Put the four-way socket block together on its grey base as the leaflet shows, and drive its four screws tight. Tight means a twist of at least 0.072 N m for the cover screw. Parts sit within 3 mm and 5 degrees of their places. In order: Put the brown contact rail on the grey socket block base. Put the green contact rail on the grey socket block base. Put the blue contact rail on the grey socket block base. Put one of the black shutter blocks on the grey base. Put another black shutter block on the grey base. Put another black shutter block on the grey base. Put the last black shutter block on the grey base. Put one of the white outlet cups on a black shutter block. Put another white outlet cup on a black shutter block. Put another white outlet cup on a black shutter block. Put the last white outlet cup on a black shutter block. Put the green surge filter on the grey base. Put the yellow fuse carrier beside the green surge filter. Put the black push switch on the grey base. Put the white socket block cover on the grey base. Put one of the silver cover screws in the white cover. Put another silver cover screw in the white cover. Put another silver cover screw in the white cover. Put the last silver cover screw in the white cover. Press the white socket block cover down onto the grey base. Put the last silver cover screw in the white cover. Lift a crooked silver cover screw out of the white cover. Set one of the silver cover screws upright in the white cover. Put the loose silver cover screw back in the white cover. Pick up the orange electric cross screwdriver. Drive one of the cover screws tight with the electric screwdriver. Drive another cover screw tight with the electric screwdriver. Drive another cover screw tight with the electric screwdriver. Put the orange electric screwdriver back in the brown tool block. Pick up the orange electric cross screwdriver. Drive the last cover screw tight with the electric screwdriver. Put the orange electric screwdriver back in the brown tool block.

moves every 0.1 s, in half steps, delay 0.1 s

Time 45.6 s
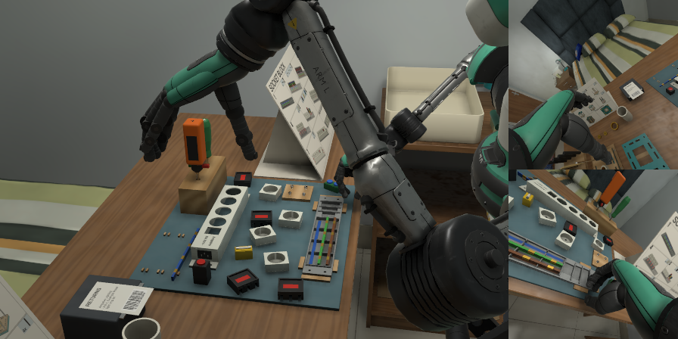C527 R554681570494600503410494543012t515533625i524561625m506561626r490541566l479539559e645591592 L480580420500600500598500479096t515512623i521394624m504394625r487393622l472396602e542590367

E586519
E584519
E561513
hold
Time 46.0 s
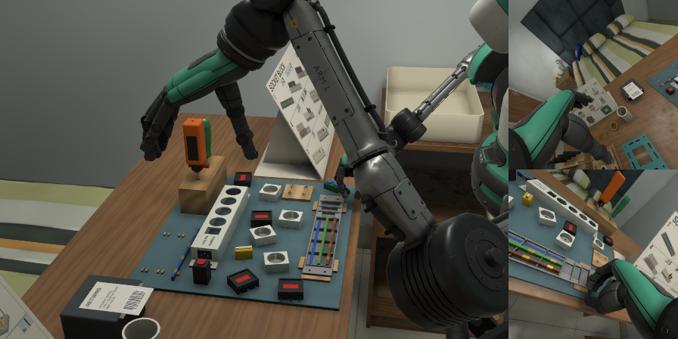C527 R554681570494600503410494543012t515533625i524561625m506561626r490541566l479539559e645591592 L480580420500600500598500479096t515512623i521394624m504394625r487393622l472396602e542589367

hold
hold
hold
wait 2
R500482500
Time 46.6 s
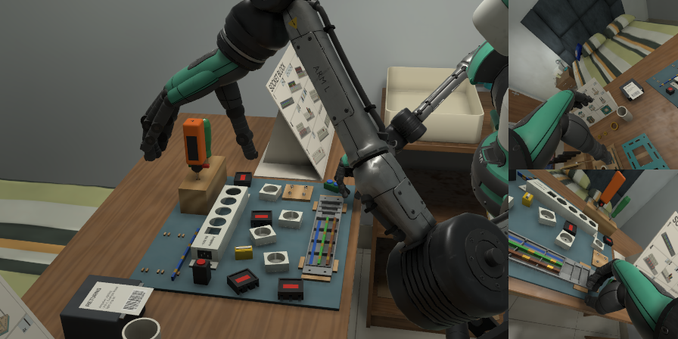C527 R554681570494600503410494543012t515533625i524561625m506561626r490541566l479539559e645591592 L480580420500600500598500479096t515512623i521394624m504394625r487393622l472396602e542589367

R500464500
R494450505
R484444508
R462432495500498500500
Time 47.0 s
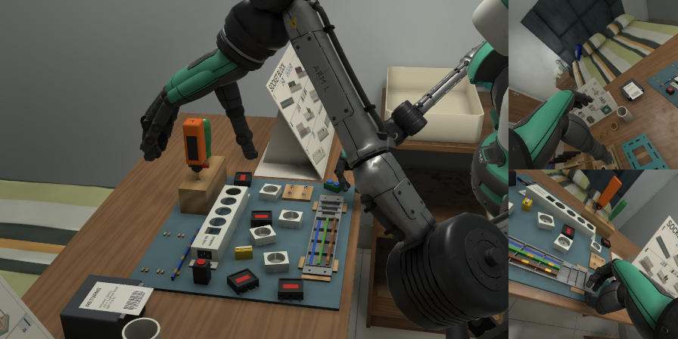C527 R554676570494600503410494543012t515533625i524561625m506561626r490541566l479539559e647589591 L480580421500600500598500479096t515512623i521394624m504394625r487393622l472396602e542589367

R443428475499496498500
R421438448499494498500
R406454433500494497500
R392472426500492497500
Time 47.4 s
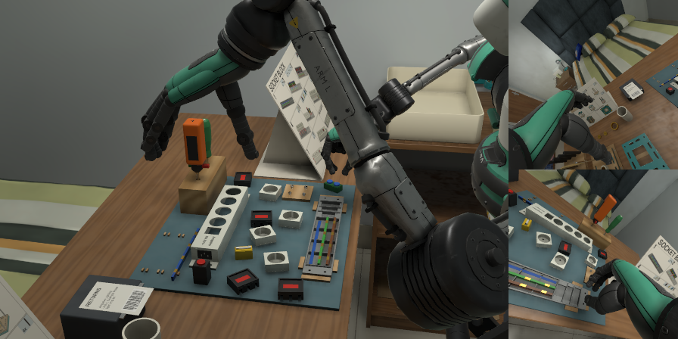C527 R543662566495600502409494541012t515533625i524561625m506561626r490541566l479539559e641591593 L480579420500600500598500479096t515512623i521394624m504394625r487393622l472396602e542589367

R385484429499492498500
R383492433499492498500
R384496435500492500500e365540474
R382498436500492500500e370530462
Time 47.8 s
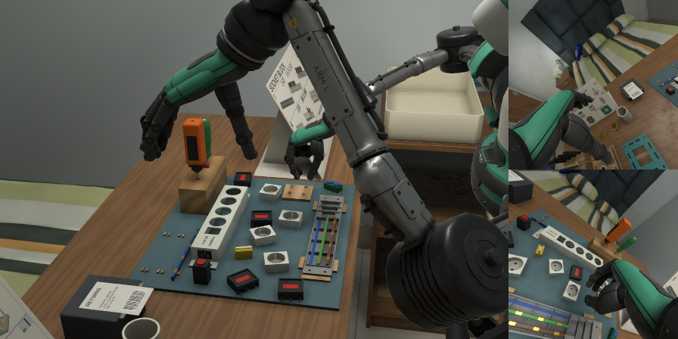C527 R521659552497600501407497536012t515533625i524561625m506561626r490541566l479539559e614603595 L480580421500600500598500479096t515512623i521394624m504394625r487393622l472396602e542589367

R382500436500494500500e377524451
R381504435500494500500e383522441
R381508435500492500500e390518433
R381512438500492500500e398514424
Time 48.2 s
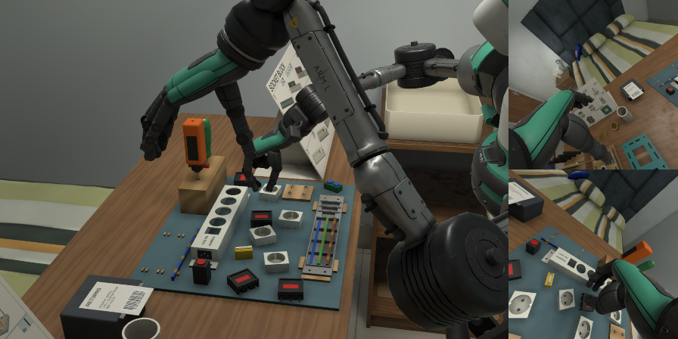C527 R497659540498600501405498531012t515533625i524561625m506561626r490541566l479539559e588609586 L480580421500600500598500479096t515512623i521394624m504394625r487393622l472396602e542589367

R382516439500492500500
R382524439500494500500
R388536440501494502500
R400554448500494503500
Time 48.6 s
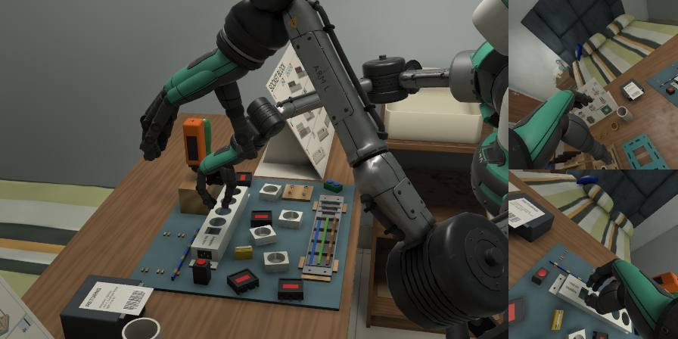C527 R473662527501600500403500526012t515533625i524561625m506561626r490541566l479539559e567611568 L480580421500600500598500479096t515512623i521394624m504394625r487393622l472396602e542589367

R417568459500494503500
R448576478
R475570492
R494560502
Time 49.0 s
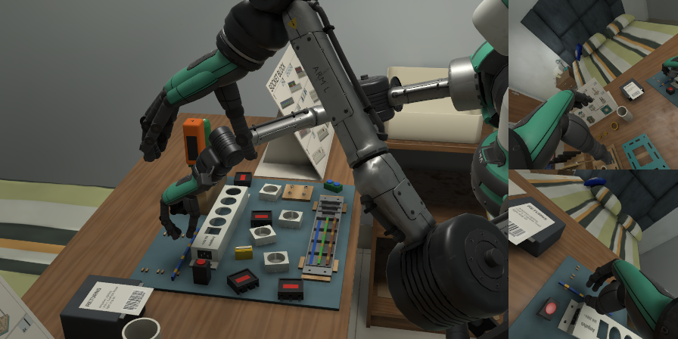C527 R456674518501600500402501522012t515533625i524561625m506561626r490541566l479539559e557615548 L480580420500600500598500479096t515512623i521394624m504394625r487393622l472396602e542589367

R499550506
R501530504
R500512503
hold
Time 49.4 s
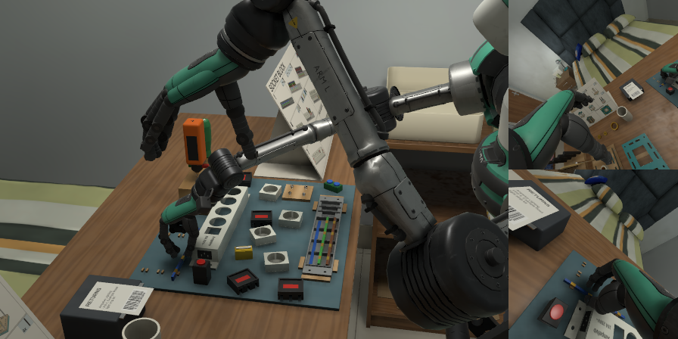C527 R455684518500600500402500522012t515533625i524561625m506561626r490541566l479539559e557619545 L480580421500600500598500479096t515512623i521394624m504394625r487393622l472396602e542589367

hold
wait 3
R500498503
R501498504e498492504
Re498492504
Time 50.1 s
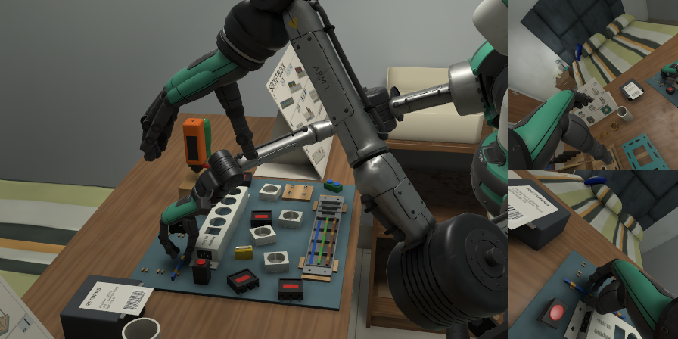C527 R455684518500600500402500522012t515533625i524561625m506561626r490541566l479539559e557619545 L480580420500600500598500479096t515512623i521394624m504394625r487393622l472396602e542589367

hold
hold
hold
R498510501
R498520504
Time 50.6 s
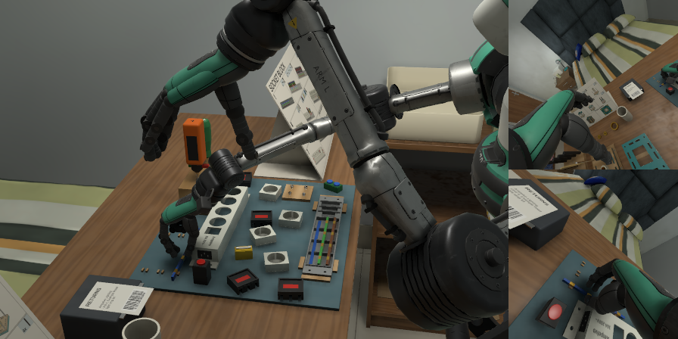C527 R455684519500600500402500522012t515533625i524561625m506561626r490541566l479539559e557618545 L480580420500600500598500479096t515512623i521394624m504394625r487393622l472396602e542589367

R498526504
R500522503
R500514500
hold
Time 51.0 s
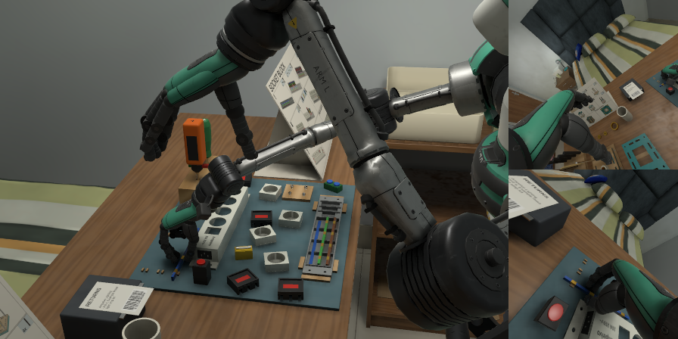C527 R455688520500600500402500522012t515533625i524561625m506561626r490541566l479539559e557620543 L480580420500600500598500479096t515512623i521394624m504394625r487393622l472396602e542589367

R502502499499500498500t500498500
Rt500503500i500497500m500497500
Rt500505500i500495500m500494500
Ri499494500
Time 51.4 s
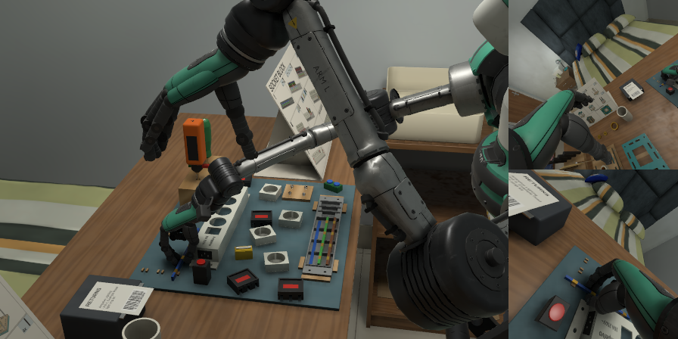C527 R455689519500600500402500522010t515535624i524560626m506560626r490541566l479539559e556620543 L480580420500600500598500479096t515512623i521394624m504394625r487393622l472396602e542589367

Rt500505500i499494500m500494500
Rt500501499i500497499m500498499
Rt501506498i499497499m500496498
Rt501512495i499495497m500494496r500500497l500501498
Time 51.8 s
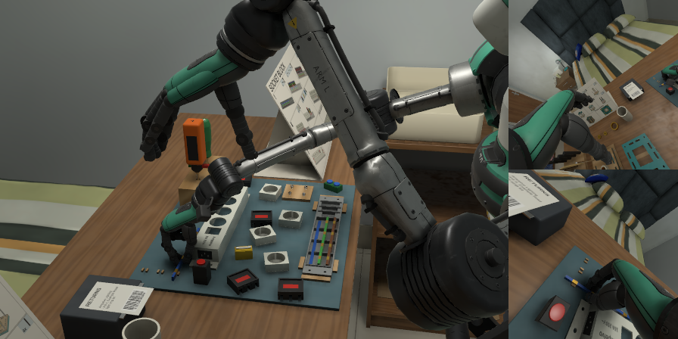C527 R455689519500600500402500522002t515538625i524555626m506555627r490541566l479539559e556620543 L480580420500600500598500479096t515512623i521394624m504394625r487393622l472396602e542589367

Rt502516494i498493497m499493496l501500497
Rr500500497l501501497
Rt501513495r500500497l501501498
Rr500500497l500500498
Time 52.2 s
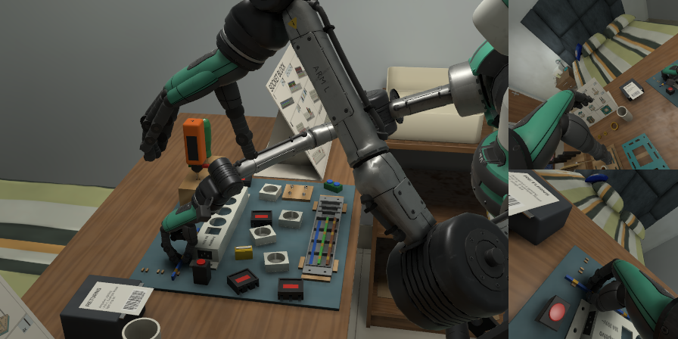C527 R455689519500600500402500522000t515540624i524555625m506555625r490541563l479539557e557620543 L480580420500600500598500479096t515512623i521394624m504394625r487393622l472396602e542589367

Rr500500497l500500498
hold
Rr500501497l500501498
R500490500
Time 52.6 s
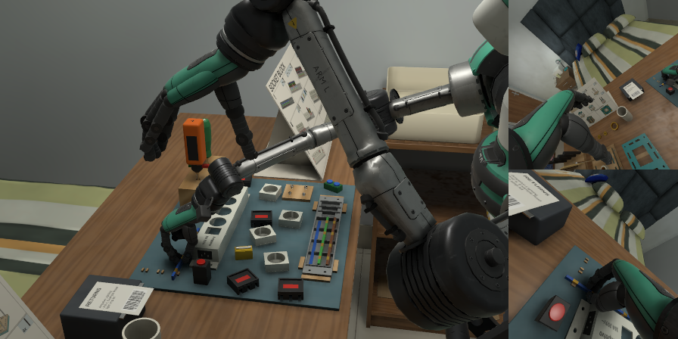C527 R455689519500600500402500522000t515540624i523555625m506555625r490541559l479540554e557620543 L480580420500600500598500479096t515512623i521394624m504394625r487393622l472396602e542589367

R500474500
R500456500r499501498l500501498
R501444502
R517438502
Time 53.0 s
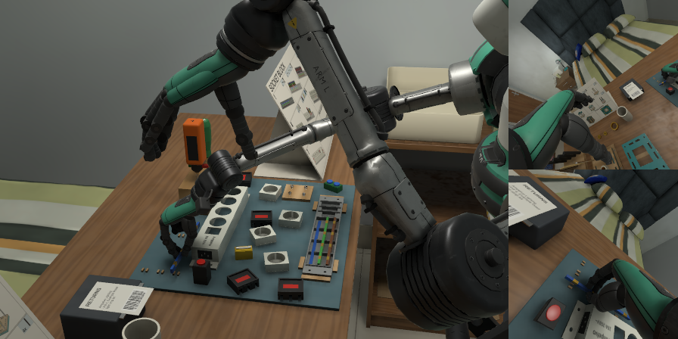C527 R455683519500600500402500522000t515540624i523555625m506555625r490542556l478541551e557619544 L480580420500600500598500478096t515512623i521394624m504394625r487393622l472396602e542589367

R545438504501500502500
R579446510e541484596
R608460515500500503500e557488606
R628474516e570494603
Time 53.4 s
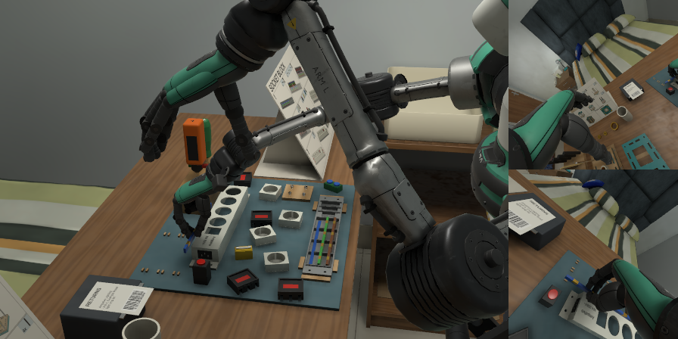C527 R465672520498600500403498522000t515540624i523555625m506555625r490542556l478542551e561616557 L480580420500600500598500479096t515512623i521394624m504394625r487393622l472396602e542589367

R635486516500500500500e578498591
R635490516501500502500e579498580
R636496514501500502500e581496570
R636500514500500500500e583494563
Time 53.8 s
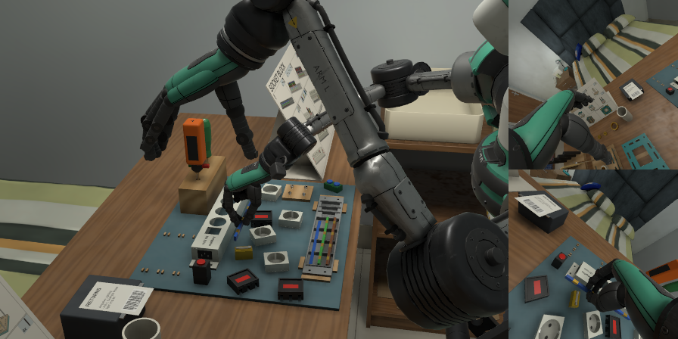C527 R492669523495600501403495522000t515540624i523555625m506555625r490542556l478542551e576615576 L480580421500600500598500478096t515512623i521394624m504394625r487393622l472396602e542589367

R636504514500500500500e586492556
R628516514500500500500e582494546
R614530512500500500500e576498536
R583544509e556504521
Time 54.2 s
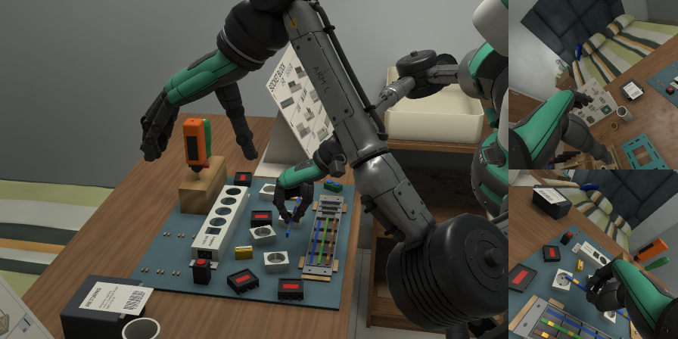C527 R518670525494600501403494522000t515540624i523555625m506555625r490542556l478542551e593614587 L480580421500600500598500479096t515512623i521394624m504394625r487393622l472396602e542590367

R545556504e529512507
R517558502
R503552500
R500538500
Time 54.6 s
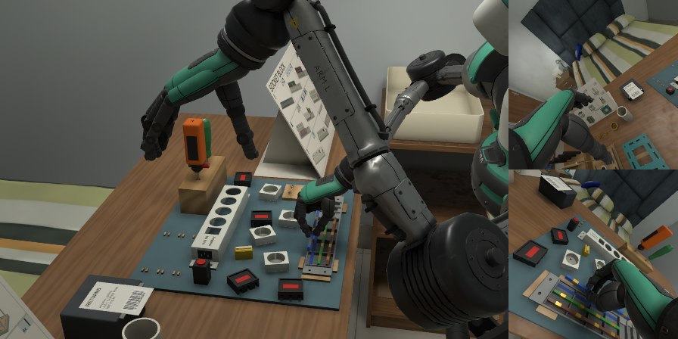C527 R526681526494600501403494522000t515540624i523555625m506555625r490542556l478542551e601616589 L480579420500600500598500478096t515512623i521394624m504394625r487393622l472396602e542589367

hold
R502504499
hold
hold
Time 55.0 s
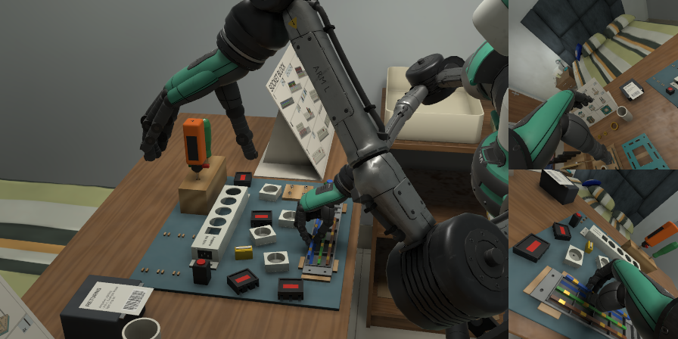C527 R526684526494600501403494522000t515540624i523555625m506555625r490542556l478542551e601618589 L480580421500600500598500478096t515512623i521394624m504394625r487393622l472396602e542590367

R500498500
hold
hold
R499498498
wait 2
Rt500512496r500501500
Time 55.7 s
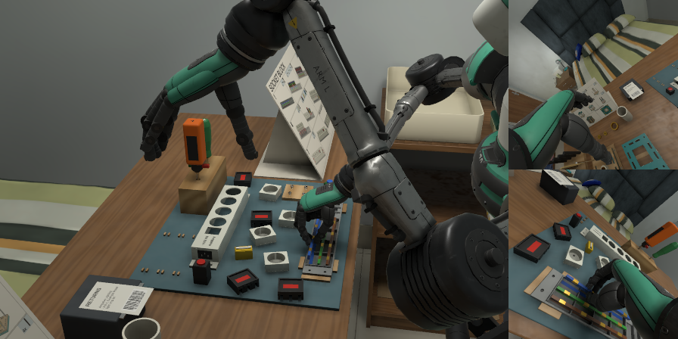C527 R526684526494600501403494522000t515540624i523555625m506555625r490542556l478542551e601618589 L480580420500600500598500479096t515512623i521394624m504394625r487393622l472396602e542590367

hold
hold
R502500499501498502500
R503502497
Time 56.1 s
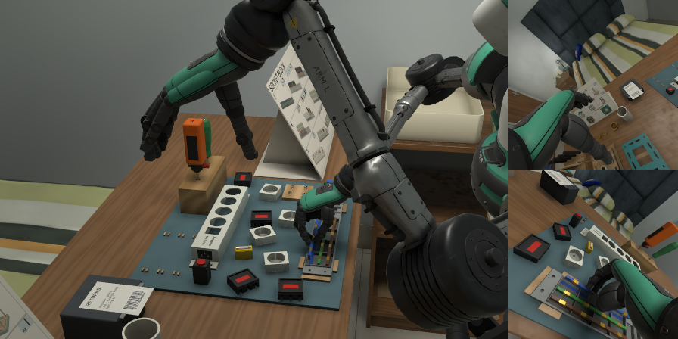C527 R526684526494600501403494522000t514540624i523555625m506555625r490543556l478542551e601618589 L480580420500600500598500479096t515512623i521394624m504394625r487393622l472396602e542590367

R502504499502498499500
R499504498
R497506500
R498506501
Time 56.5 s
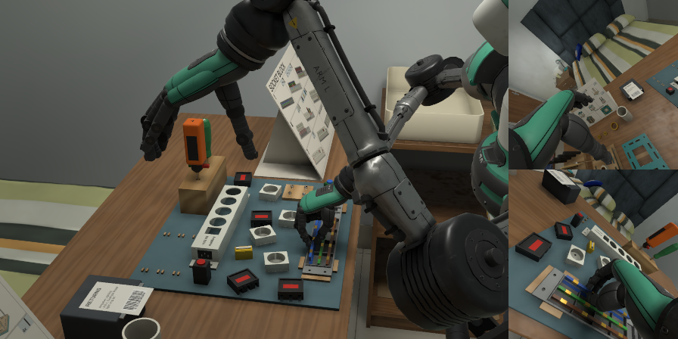C527 R526685526494600502402494521000t514540624i523555625m506555625r490543556l478542551e600618588 L480580420500600500598500479096t515512623i521394624m504394625r487393622l472396602e542590367

R500506500
R503504500
R506502498
R507500499
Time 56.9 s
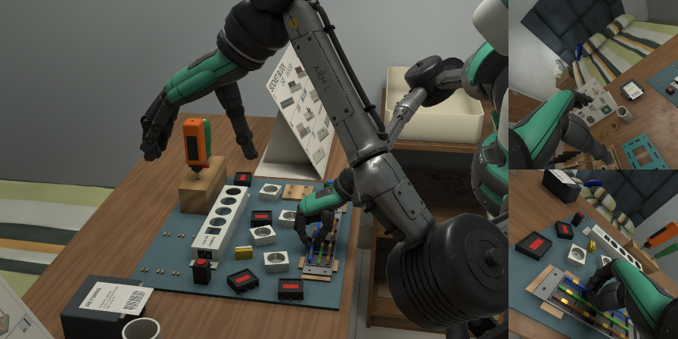C527 R526686526494600502402494521000t514540624i523555625m506555625r490543556l478542551e600619588 L480580420500600500598500479096t515512623i521394624m504394625r487393622l472396602e542590367

R504502499
R500504500
hold
R498504501
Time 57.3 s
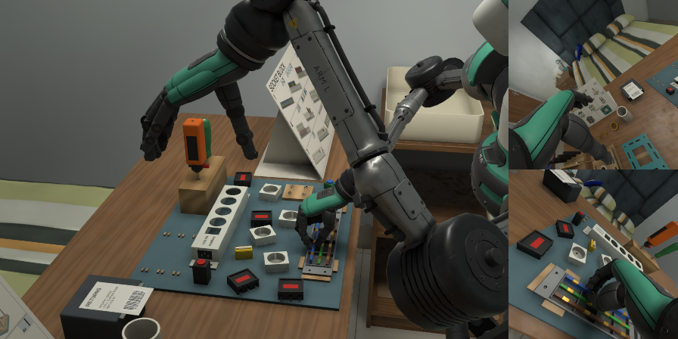C527 R527687525494600502402494521000t514540624i523555625m506555625r490543556l478542551e601619588 L480580420500600500598500479096t515512623i521394624m504394625r487393622l472396602e542590367

hold
hold
hold
hold
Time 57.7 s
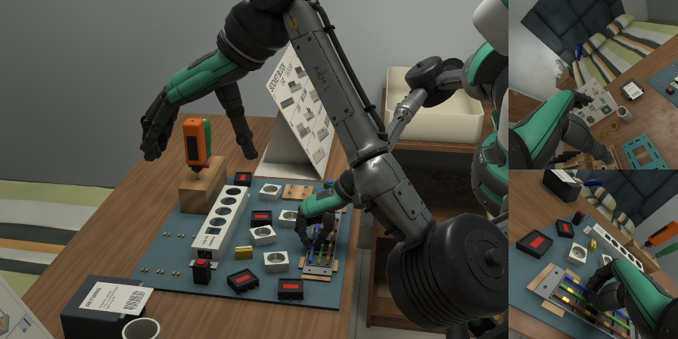C527 R527687526494600502402494521000t514540624i523555625m506555625r490543556l478542551e601619588 L480580420500600500598500479096t515512623i521394624m504394625r487393622l472396602e542590367

hold
R502500499
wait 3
R500500500t501506498i500497499m500496498
Rt500499500i500499500m500499500
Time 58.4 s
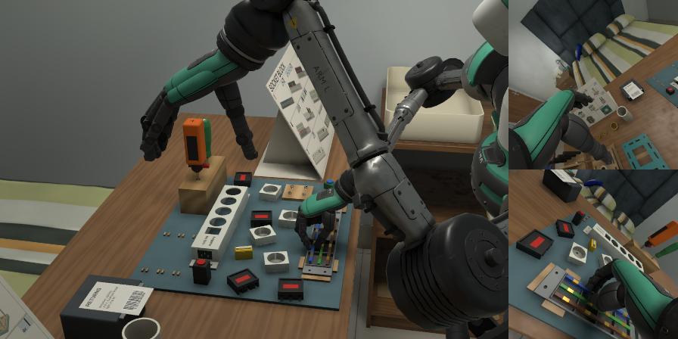C527 R527687525494600502402494521000t514540624i523555625m506555625r490543556l478542551e600619588 L480580420500600500598500479096t515512623i521394624m504394625r487393622l472396602e542590367

Ri500501500m500501500
R500500500t500498500i500502500m500502500
Rt500498500i500503500m500502500
Rt500496500i500503500m500503500
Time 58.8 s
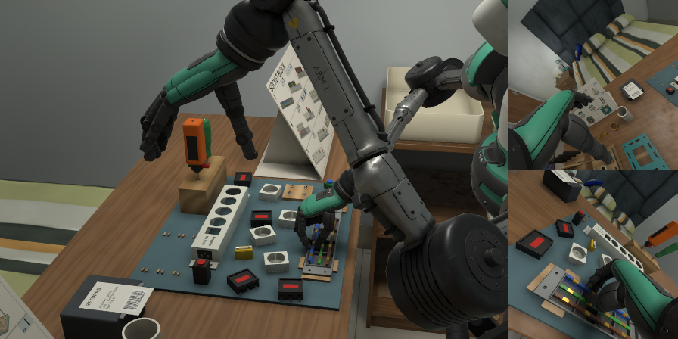C527 R526687526494600502402494521003t514539624i524557625m506557626r490543556l478542551e600619588 L480580420500600500598500479096t515512623i521394624m504394625r487393622l472396602e542590367

Rt500495501i500504500m500504500
Rt500494501
Rt500493501i500501500m499503500
Rt500493501m500501500
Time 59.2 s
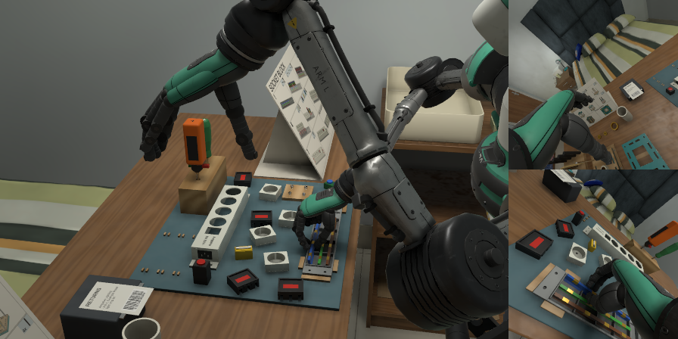C527 R526687526494600502402494521008t514538623i524561625m506561626r490543556l478542551e600619588 L480580420500600500598500479096t515512623i521394624m504394625r487393622l472396602e542590367

R502498499t499492501m500499500
R500496500i500499500
R502486499t500484502i500505500m500505500r500500503l500499504
R504476499t501477501i500511500m500511500r500499504l500499503
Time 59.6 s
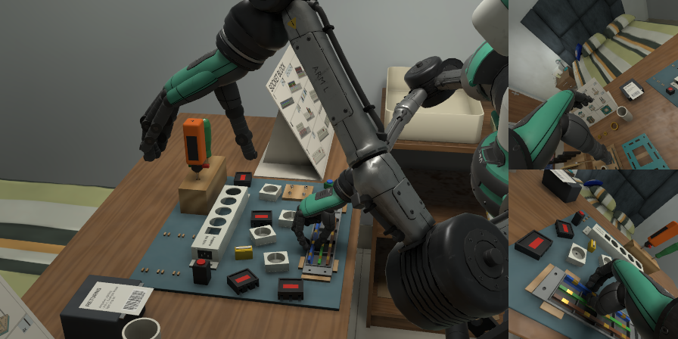C527 R526687526494600502402494521010t514536623i524560625m505561626r490543556l478541551e600619588 L480580421500600500598500479096t515512623i521394624m504394625r487393622l472396602e542590367

R494470489500492500500t501470500i500516500m501516500r500498507l501498506
R472472476500482500500t501476499i500517500m501517500l500500503
R447478461500470497500t500492500i500513500m501513500r500501503l500500503e457492486
R430486449499462496500t500502501r500500502e442494477
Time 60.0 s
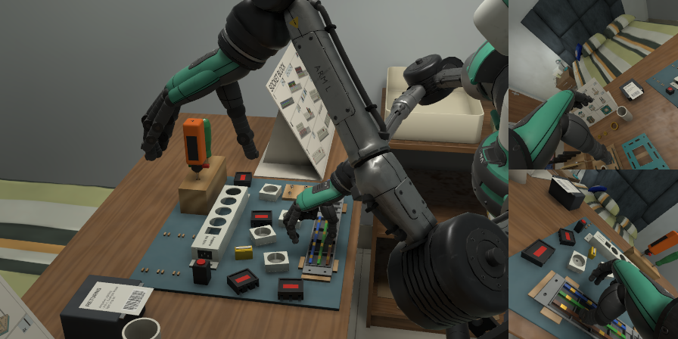C527 R523681523495600501401494513059t515505624i524579626m506580626r490541563l478540557e599618588 L480579421500600500598500479096t515512623i521394624m504394625r487393622l472396602e542590367

R422490443499458496500e435494471
R420494441500456497500t500503500l501500501
R420494441500454497500r500499501
R419496440500454497500
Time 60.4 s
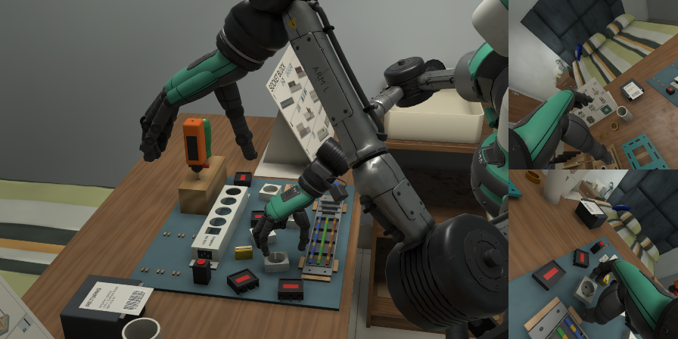C527 R507680512498600500401498484060t515509624i524584625m507584626r490541565l478540558e586617583 L480580420500600500598500479096t515512623i521394624m504394625r487393622l472396602e542590367

R423498442500458497500r500500501l500499501
R430502446499462498500
R444506458500468500500
R460512471500476500500
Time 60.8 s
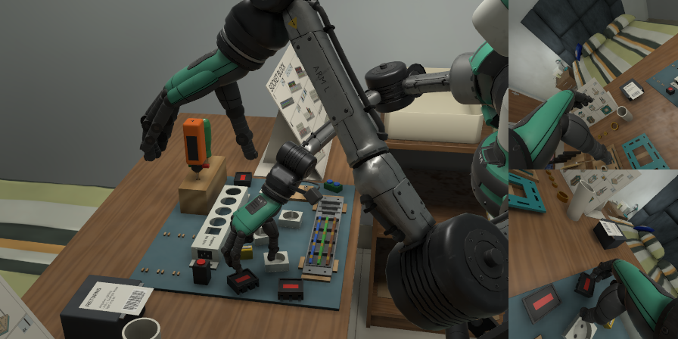C527 R492680501500600500410500457059t515510624i524584625m507584626r490540566l478539559e573616573 L480580420500600500598500479096t515512623i521394624m504394625r487393622l472396602e542590367

R477512485500486500500
R491508495
R499502498
hold
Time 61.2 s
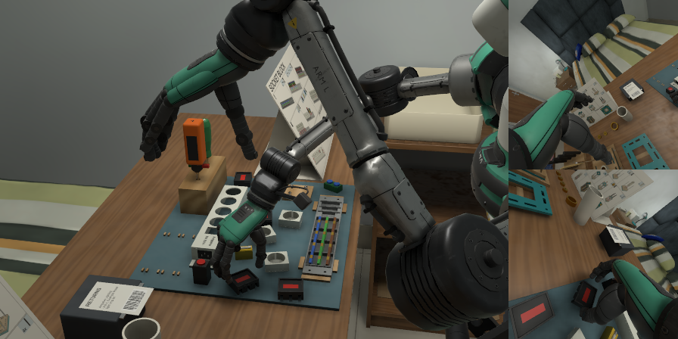C527 R488682498501600500414501449059t515510624i524584625m507584626r490540566l478539559e568616567 L480580420500600500598500478096t515512623i521394624m504394625r487393622l472396602e542590367

hold
R501510502e500498500
R501520504498500501500
R501524504
R500524503
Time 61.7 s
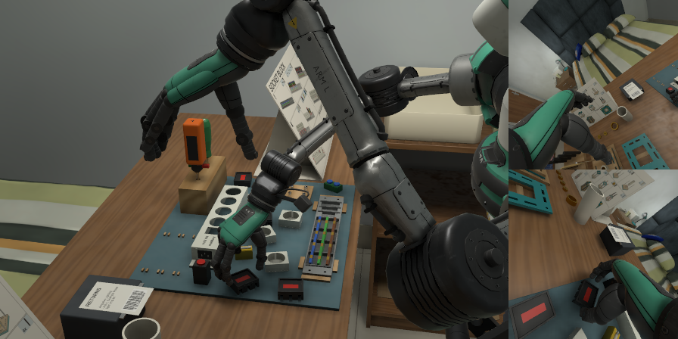C527 R488684498500600500414500449059t515509624i524584625m507584626r490540566l478539559e568616567 L480580420500600500598500479096t515512623i521394624m504394625r487393622l472396602e542589367

R500514500
hold
R500500500
Rt500503500i500497500m500497500
Rt500505500i500495500m500495500
